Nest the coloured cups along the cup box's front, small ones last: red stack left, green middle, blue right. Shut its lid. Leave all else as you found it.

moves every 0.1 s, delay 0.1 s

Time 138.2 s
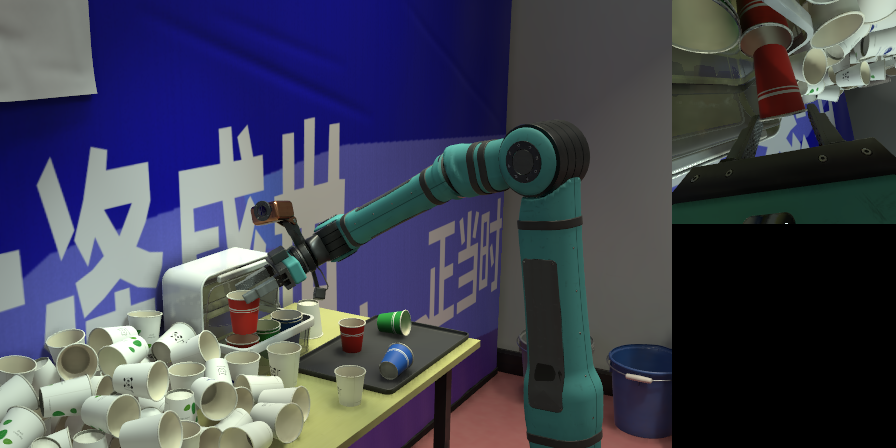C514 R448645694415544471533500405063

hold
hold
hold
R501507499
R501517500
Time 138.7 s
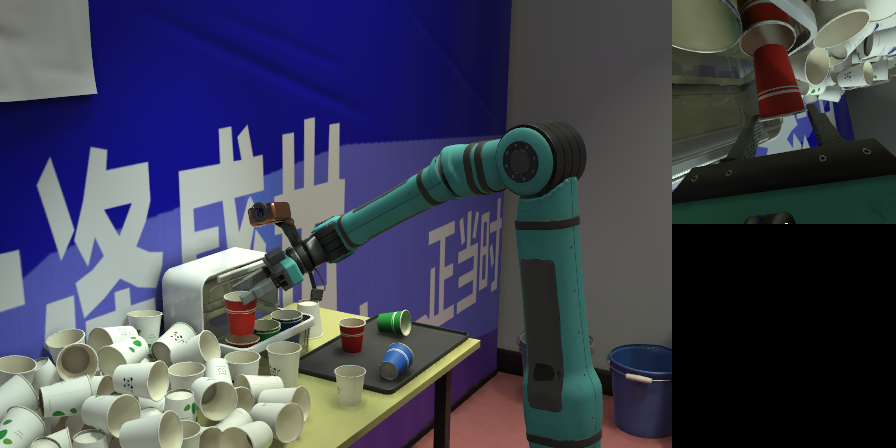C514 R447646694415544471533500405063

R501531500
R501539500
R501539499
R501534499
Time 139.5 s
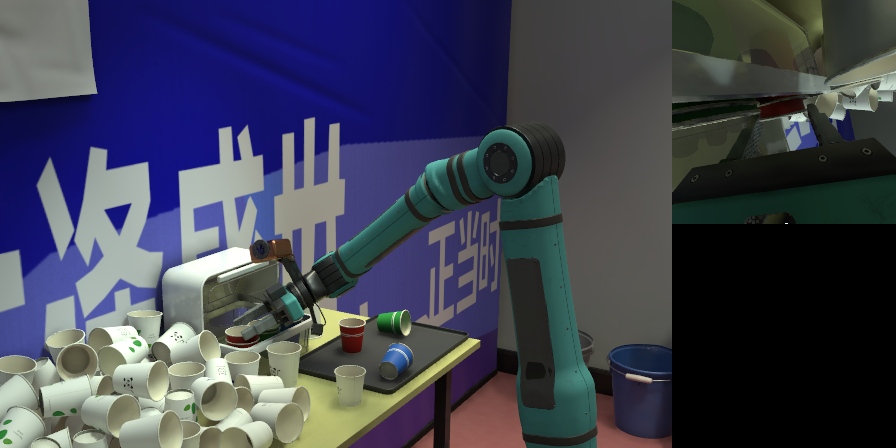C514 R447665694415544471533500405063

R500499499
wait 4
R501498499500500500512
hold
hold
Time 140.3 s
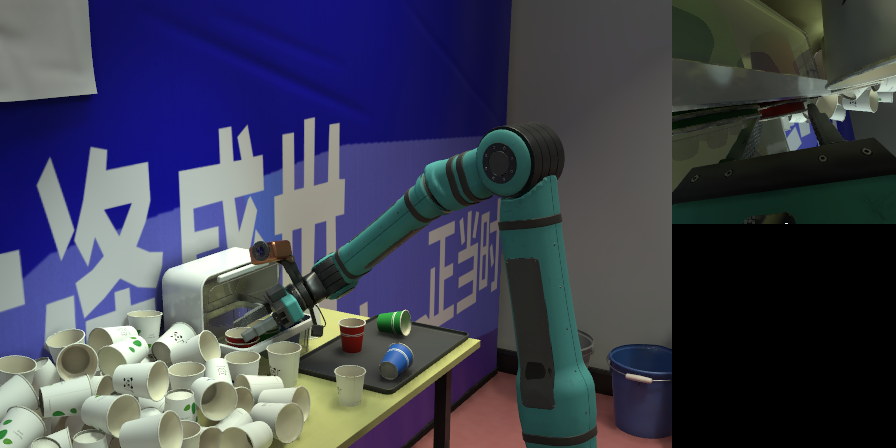C514 R447666694415544471533500405073

R500499499
R500495499
R501487499
R509477502501501497500
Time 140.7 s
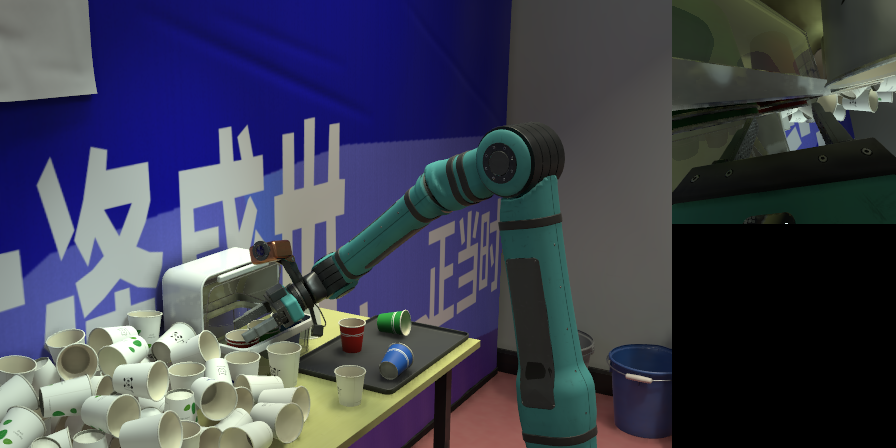C514 R447665694415544471533500405075

R523469507502504493500
R539468515504507487500
R552473523505510483500
R558483530506511479500
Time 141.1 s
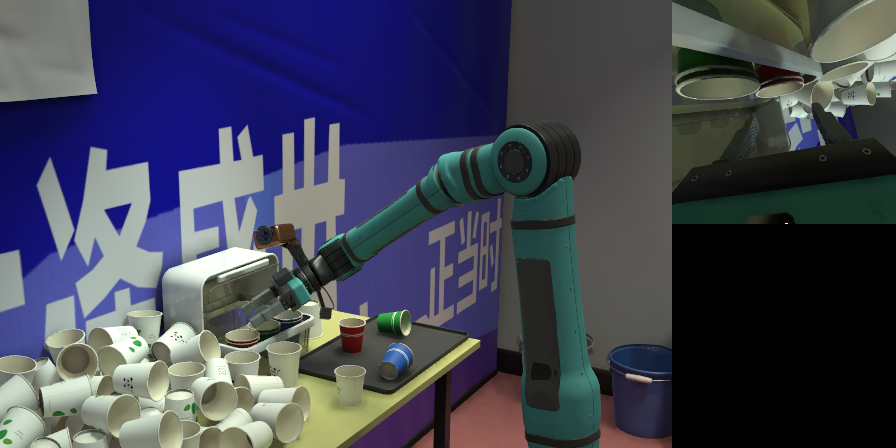C514 R453657696417550475529499404075

R561491534505512477500
R561498538505513475500
R561502540504514475500
R561506541503513474500
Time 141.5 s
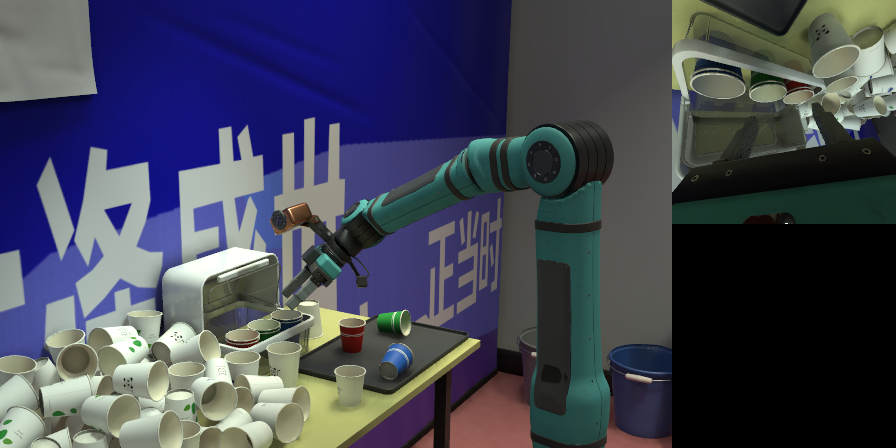C514 R474652708431571489516499401075

R561511540502511475500
R558515538501508476500
R552520532501505480500
R540521523501503485500
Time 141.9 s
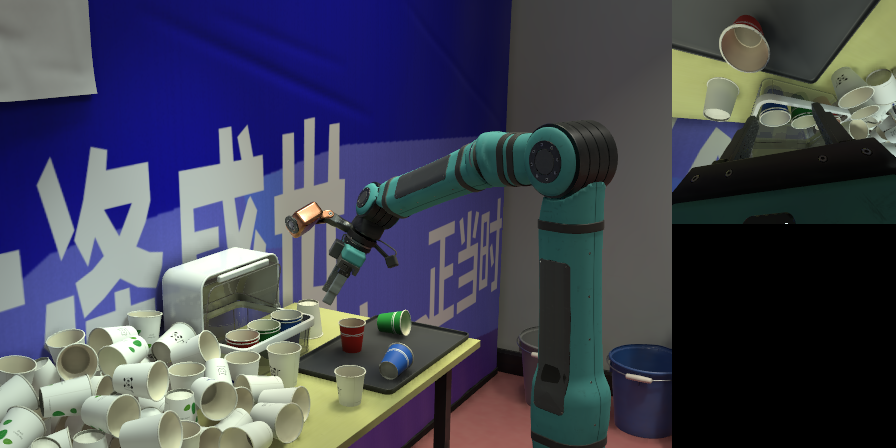C514 R495656722453588499502500400075

R525520513
R511515505500500496500
hold
hold
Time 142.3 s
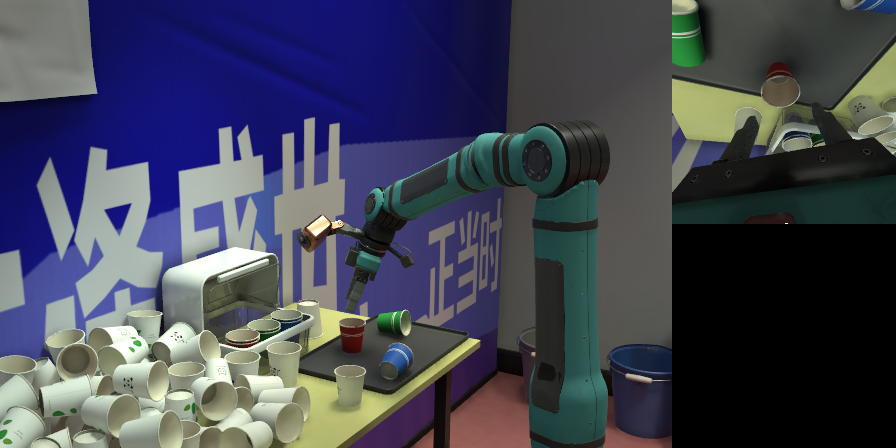C514 R505663728465594500499500400075

hold
hold
hold
R501506499
R501514498
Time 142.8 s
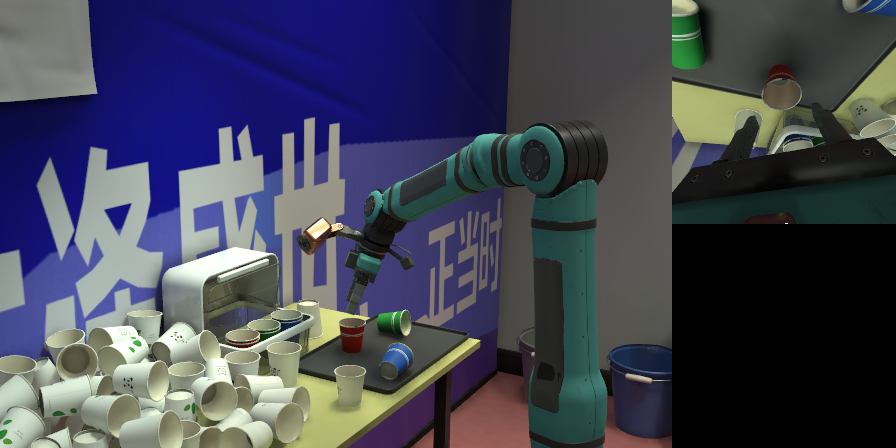C514 R505663729466594500499500400075

R501521498
R501523498
R500518499
R500513499
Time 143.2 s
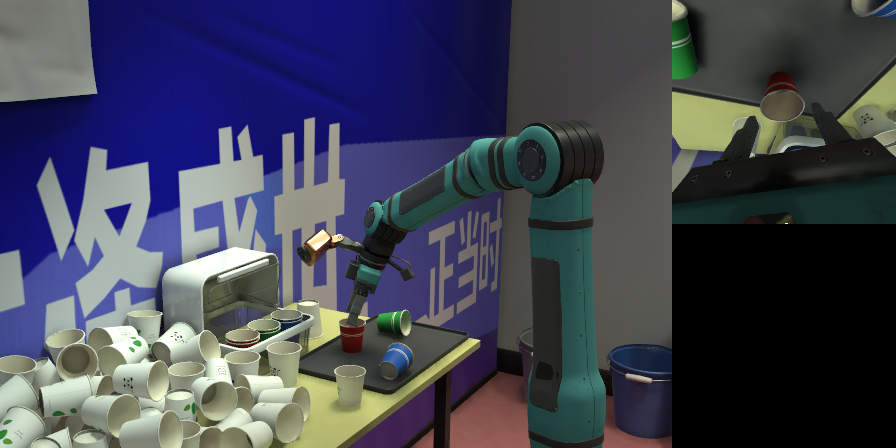C514 R505671728466594500500500400075

hold
hold
hold
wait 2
R501499499500500500480
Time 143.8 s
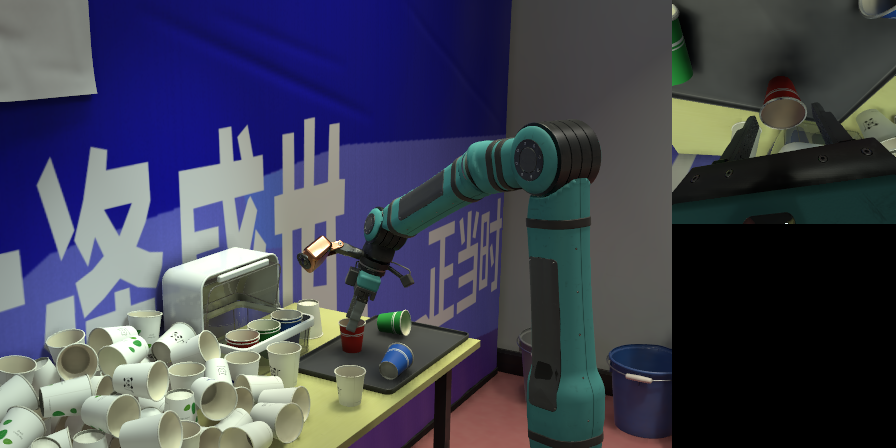C514 R505673728466594500499500400075

hold
hold
hold
R500499499
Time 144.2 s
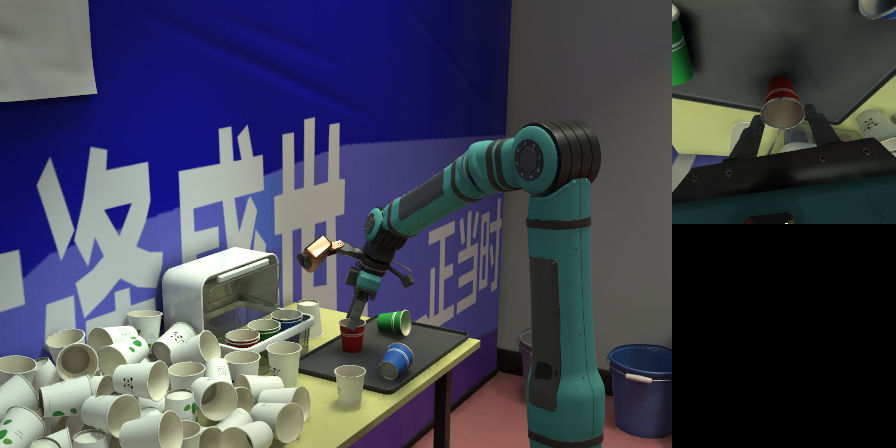C514 R506673728466594500499500400058

hold
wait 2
R500499499501500500497
R500499499501500500496
R500499499500500500509
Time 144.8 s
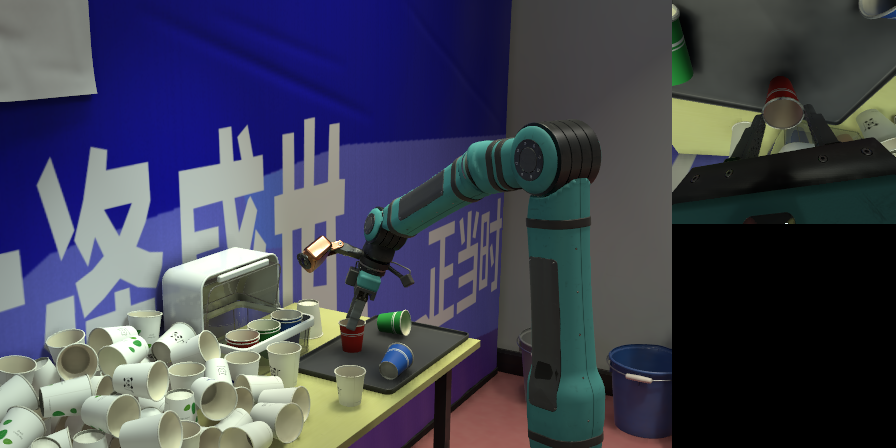C514 R505673728466594500499500400055

hold
hold
hold
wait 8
R500490499
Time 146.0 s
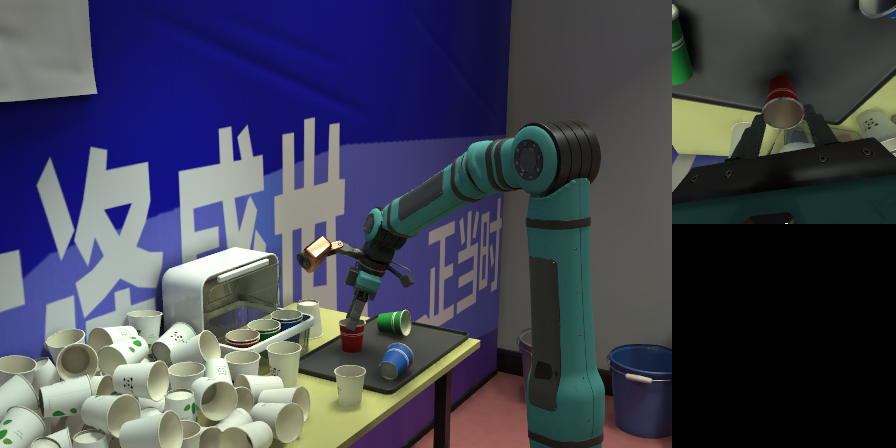C514 R505673728466594500499500400055

R499480496
R492464488500500499500
R483454477500501498500
R470450468500503495500
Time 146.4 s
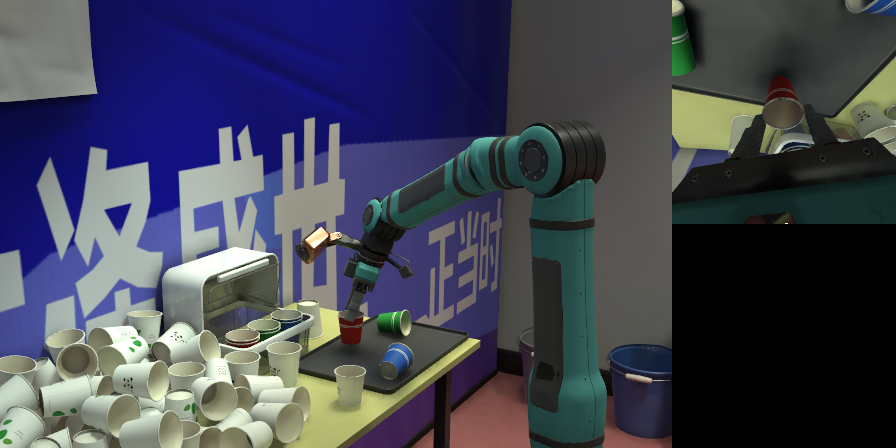C514 R504666726466594500499500400055

R460454462500506492500
R450461463500509491500
R444465465499510492500
R439471467499511497500
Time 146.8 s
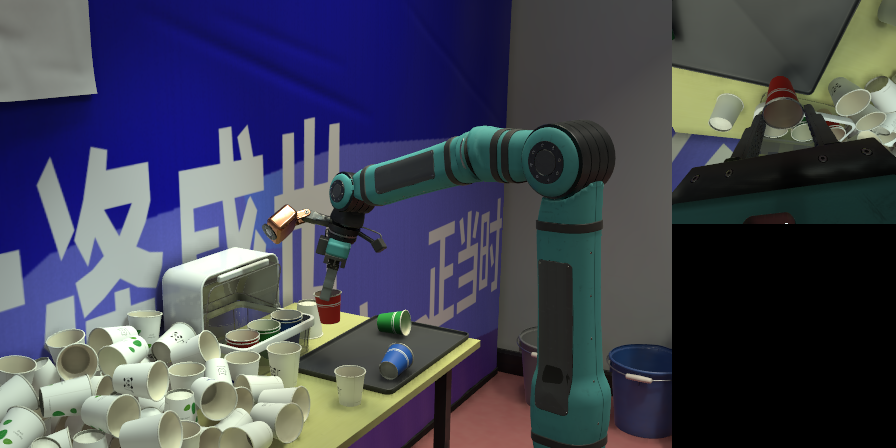C514 R490651714475597502491500400055

R435476469500511501500
R432485470501511506500
R431494471502511509500
R436503472502509510500
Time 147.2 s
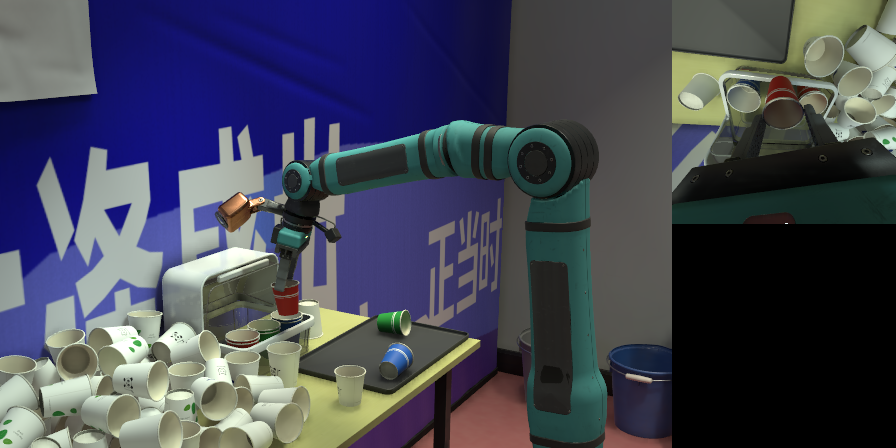C514 R467643704475597506478500402055

R445510474502507508500
R463513482
R479513489
R493509496500500502500
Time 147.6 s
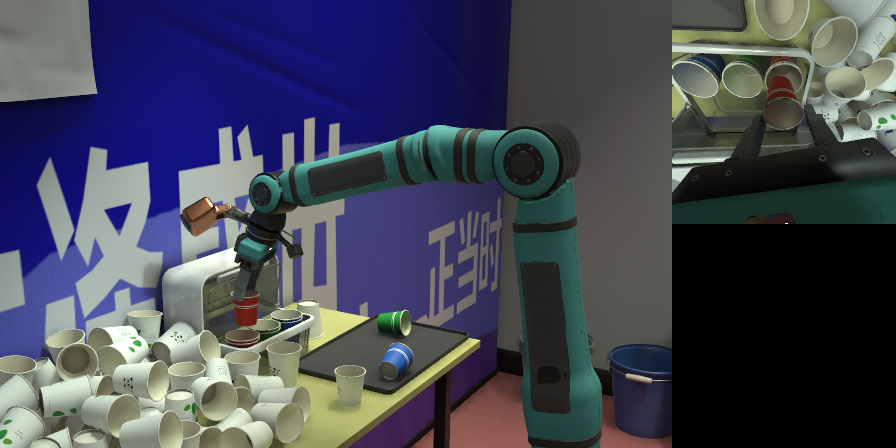C514 R449647695469594510470501404055

hold
hold
hold
hold
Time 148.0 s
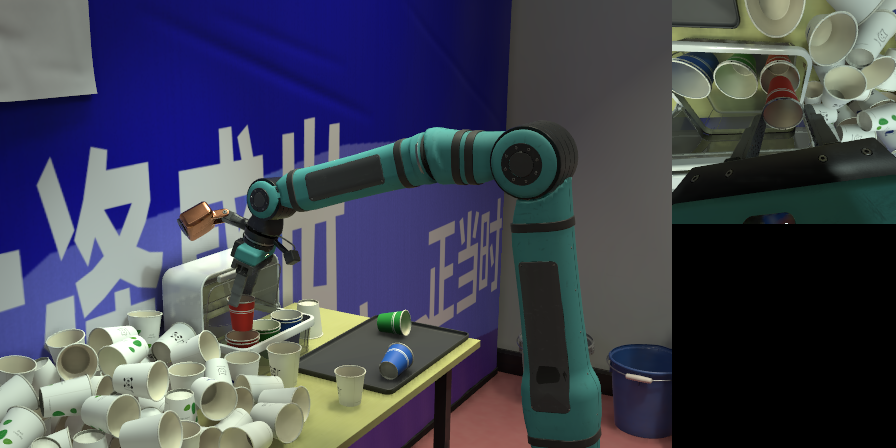C514 R448648695467594510470500404055

hold
hold
R501499500
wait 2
R501506499
R501514499
R501526499
R501532499
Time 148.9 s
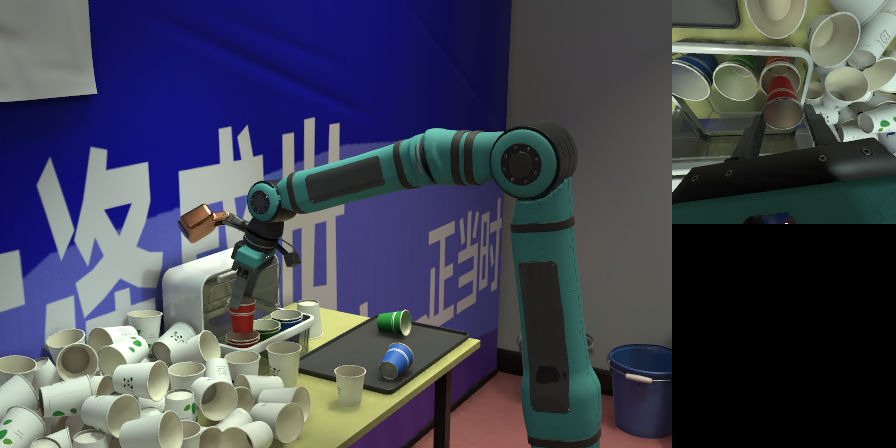C514 R448651695467594510471500404055

R501532499
R501527499
R501519500
R501513500
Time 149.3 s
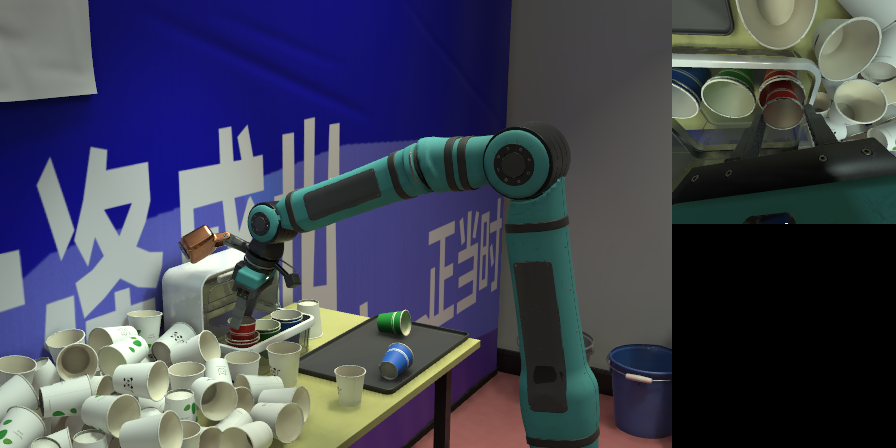C514 R448662695467594510471500404055

hold
hold
hold
hold
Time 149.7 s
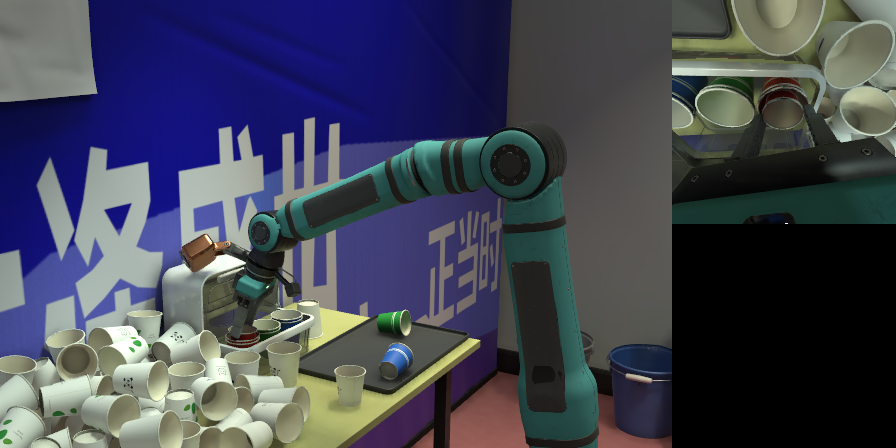C514 R448665695467594510471500404055

R500499499500500500510
hold
hold
hold
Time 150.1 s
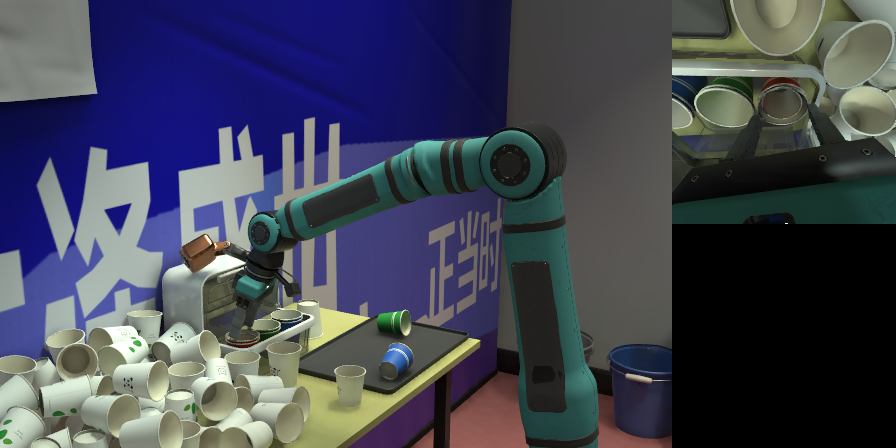C514 R448665695467594510471500404065

R501494499
R501486499
R509474499500504499500
R523463500499511498500
R541462500498520496500
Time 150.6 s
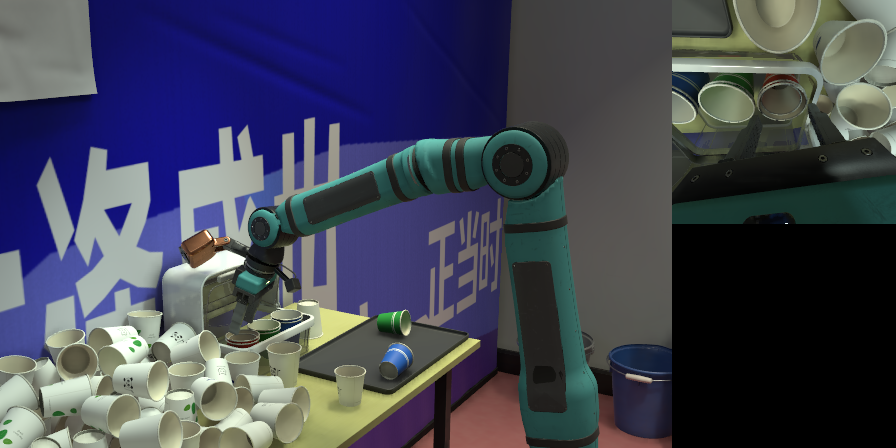C514 R448662695468594510470500405065

R557469500497528493500
R566481500495533491500
R570488501493536490500
R571493501492537491500
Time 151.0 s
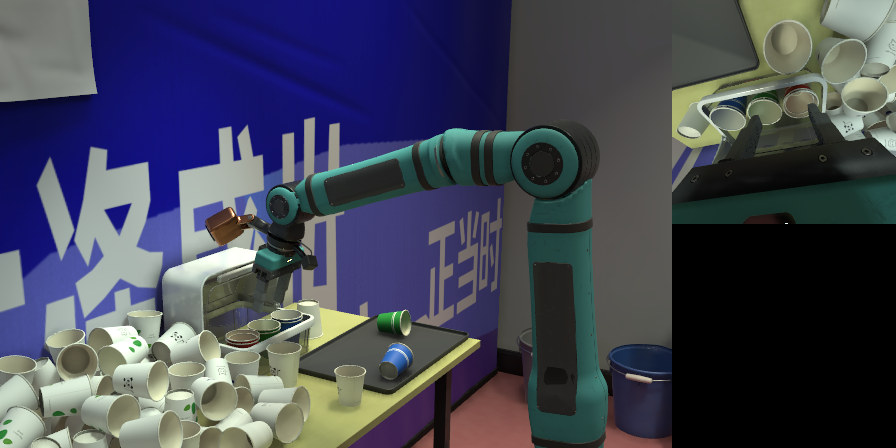C514 R465651695478596515443499418065

R571496502492538492500
R570500502492539494500
R569502504492540495500
R567505505493540496500
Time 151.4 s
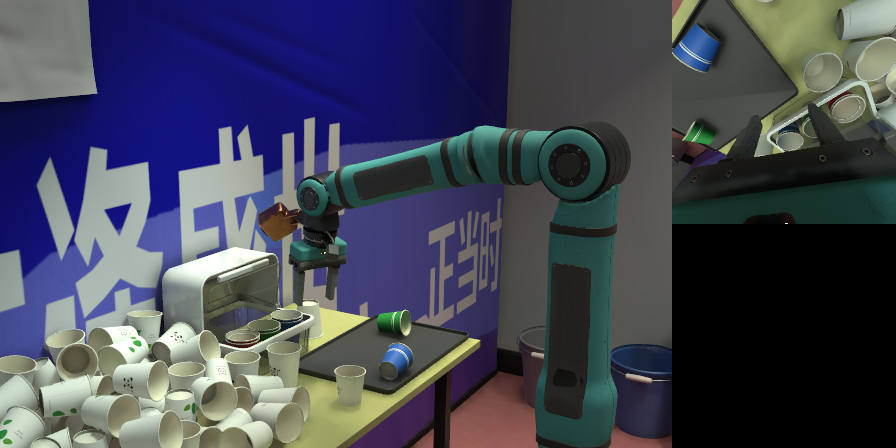C514 R489649696492599511413499451065

R566508506493540497500
R564511506494540498500
R563515507494541499500
R558520507495538500500
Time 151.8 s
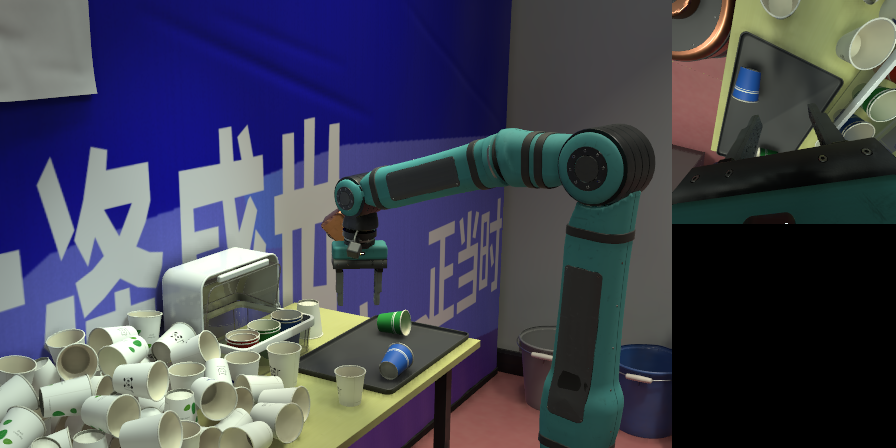C514 R512652698499600504400499498065

R551525506495534500500
R537527504496525500500
R522524503498514500500
R509517501499506500500
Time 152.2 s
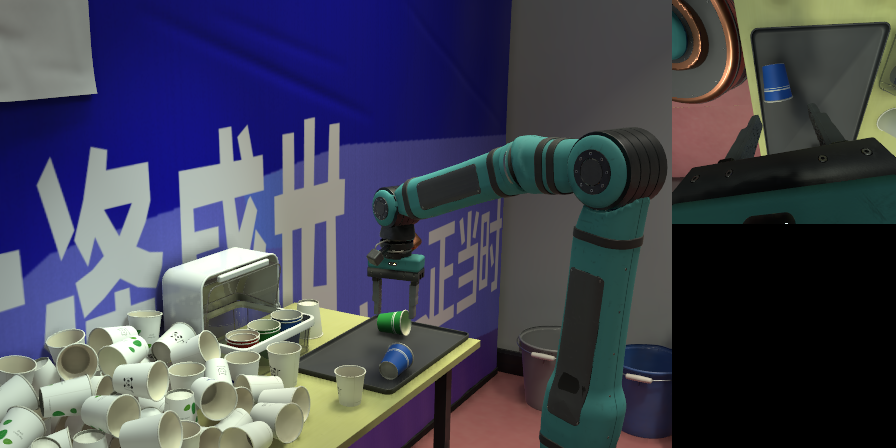C514 R530660700499600498408500539065

R503509500
hold
hold
hold
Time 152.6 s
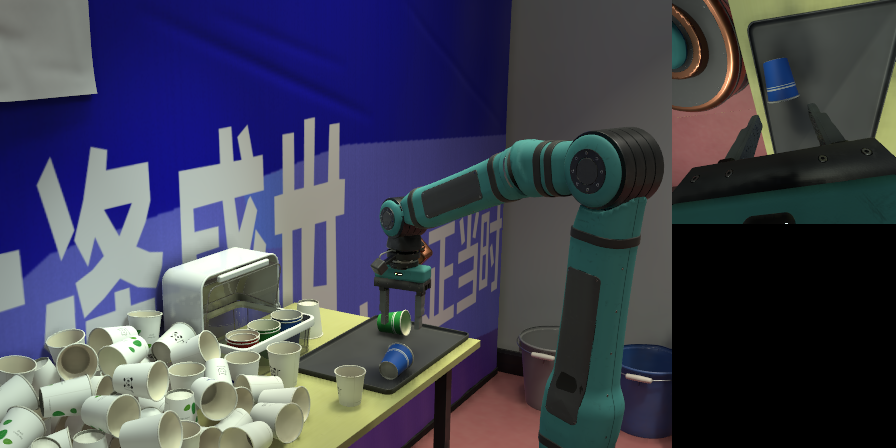C514 R532664701498600497410500544065

hold
R500507499501500500510
R500516499
R501528499
R501535499
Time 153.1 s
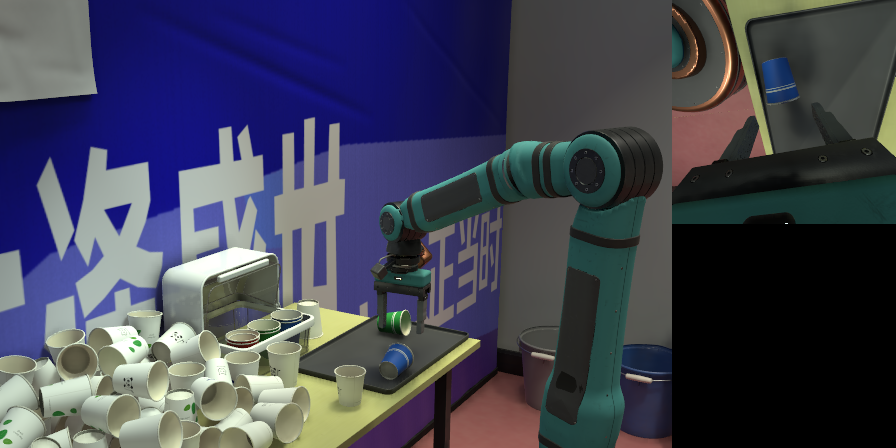C514 R532668701499600497410500544075

R501535500
R501531499
R501521499
R501513499
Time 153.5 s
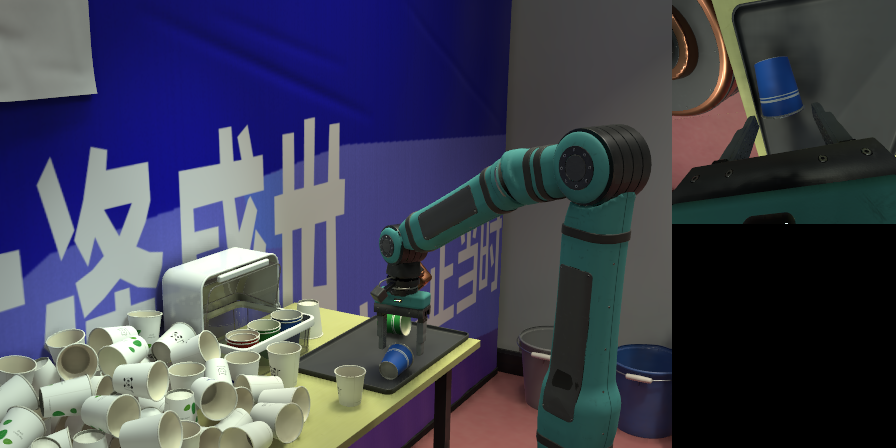C514 R532680701499600497410500544075

R500506500
hold
hold
hold
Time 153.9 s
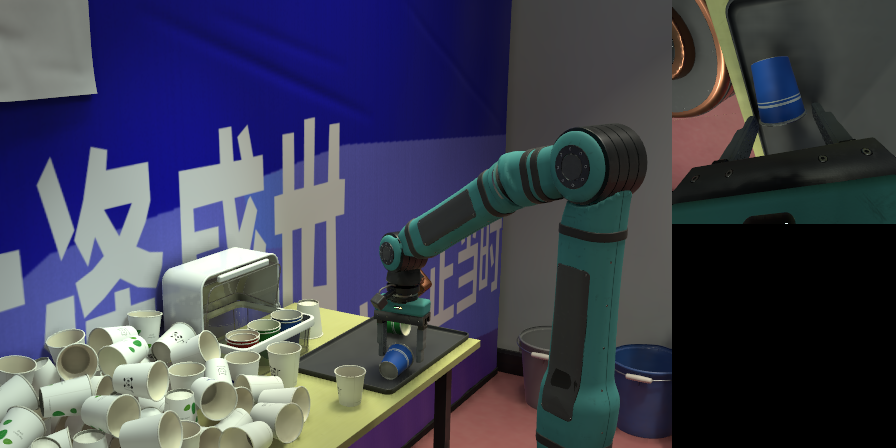C514 R532682701499600497410500544075

hold
R500498499500500500480
hold
hold
R501499499
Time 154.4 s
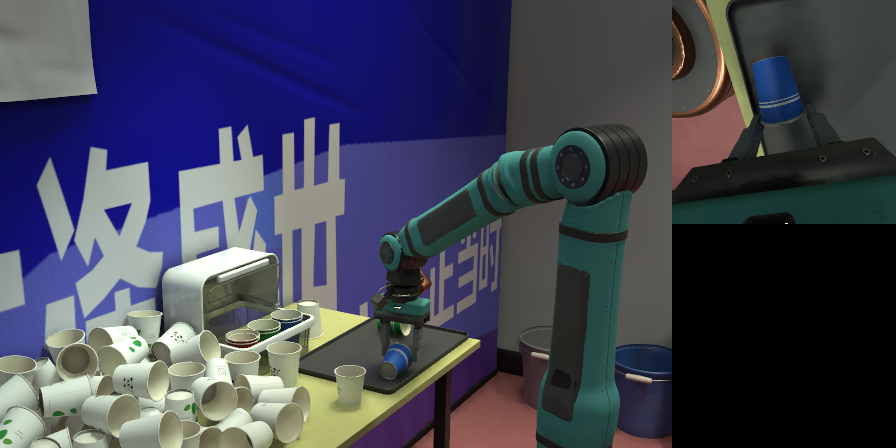C514 R532682701499600497410500544058

hold
R501499499500500500497
hold
R500499499500500500490
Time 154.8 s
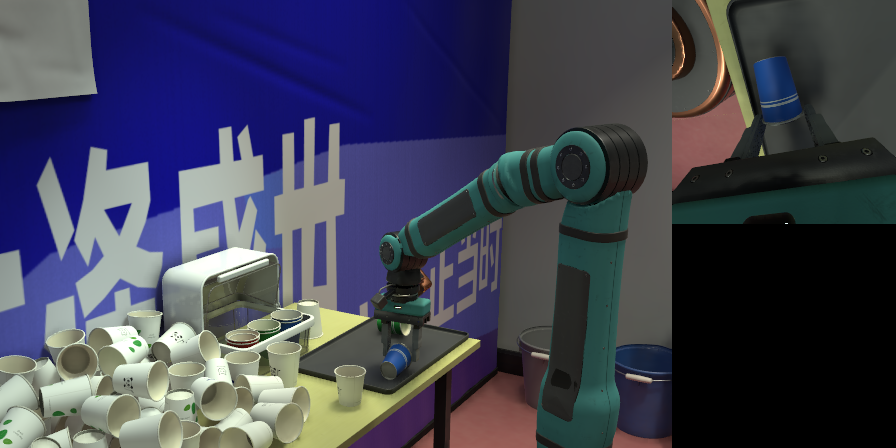C514 R532682701499600497410500544055

hold
R500499499500500500504
hold
hold
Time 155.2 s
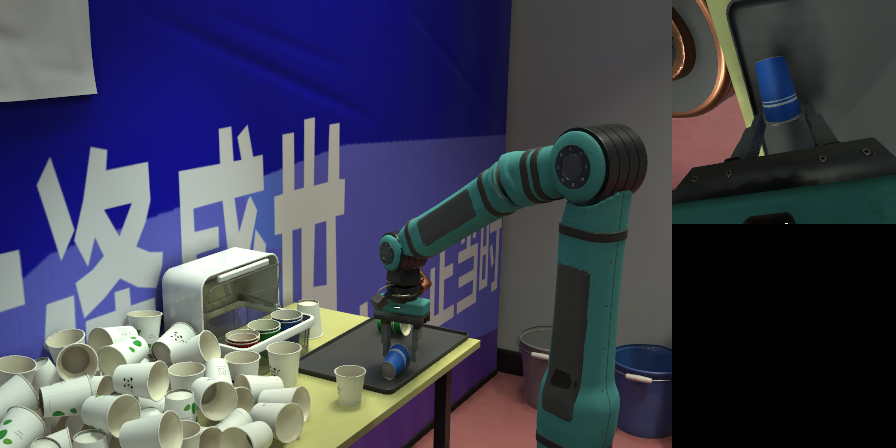C514 R532682701499600497410500544055

hold
hold
R501499499500500500497
R501499499500500500509
hold
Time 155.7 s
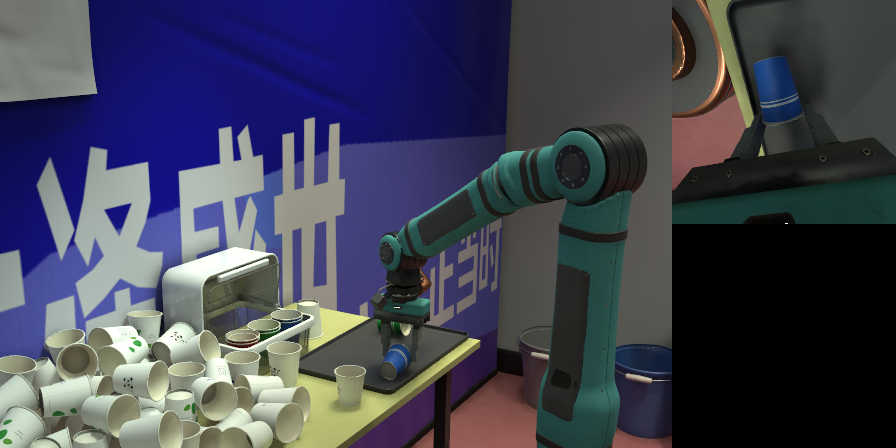C514 R532682701499600497410500544055

hold
hold
hold
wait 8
R500490499500499500500
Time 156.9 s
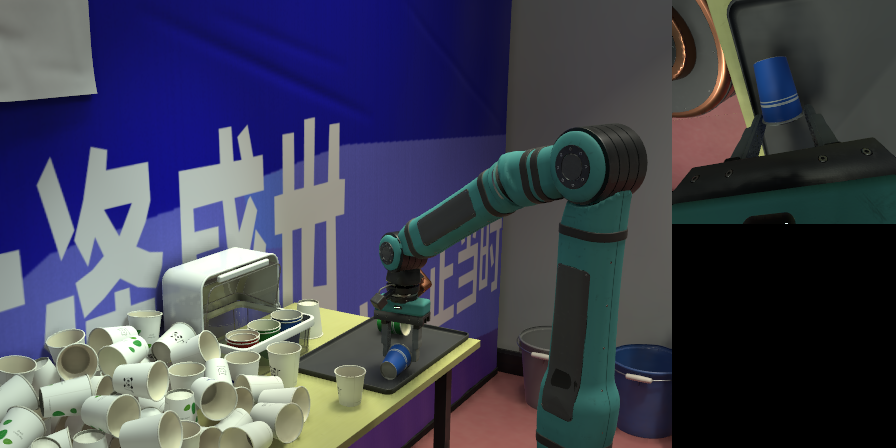C514 R532682701499600497410500544055

R500481499501497500500
R500468500501486500500
R501461500503474500500
R500461502507464499500
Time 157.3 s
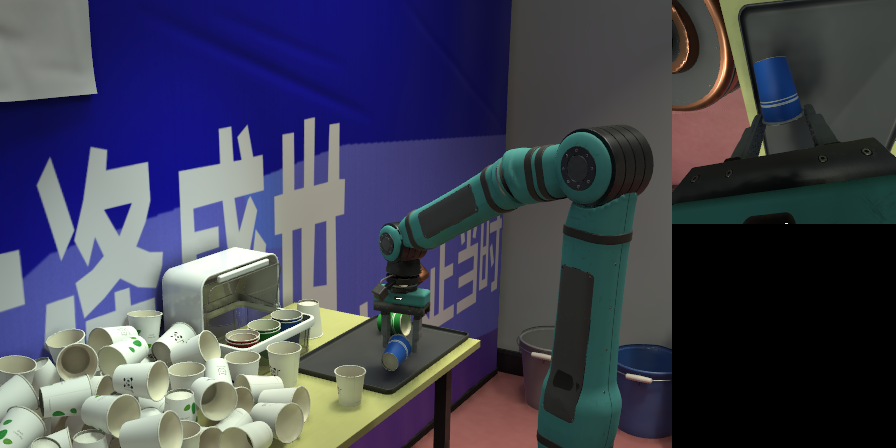C514 R532676701499600498407500536055

R498465503513461498500
R490471507519461500500
R480474512522462502500
R467475516523462505500
